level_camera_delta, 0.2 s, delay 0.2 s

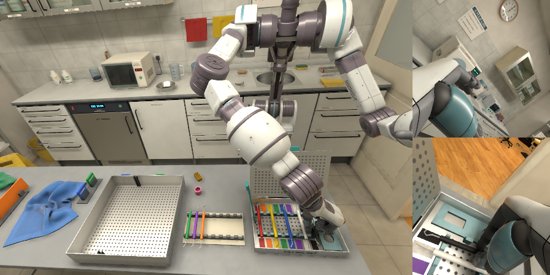R 303 665 347, -12 99 1, 97 12 -21, 0, tips 22 44 153, 24 72 155, 9 55 81. L 429 293 294, -100 -1 -1, -1 12 99, 119, tips 21 14 152, 30 -130 154, 6 -130 154. Base. Camera 703, -5 60 80, 100 8 0

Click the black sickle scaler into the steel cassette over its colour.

R500500500500500500508t500493500i499506500m500500503 L500500500t500500500 B500500500
